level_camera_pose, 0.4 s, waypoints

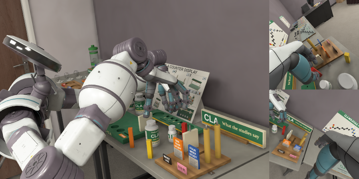R 63 410 1082, 0 100 0, 91 0 42, 119, tips 21 -14 152, 30 130 154, 6 130 155. L 109 551 1457, 0 100 -1, -51 1 86, 26, tips 21 -35 153, 34 -82 154, 9 -81 154. Base. Camera 744, -3 29 96, 99 10 0
R516603521500600500591500542119t500500500i500500500m500500500 L527638614500600499449501586026t500500500i500500500m500500500 B500500500

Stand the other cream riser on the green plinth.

L546646591499600500448500585027
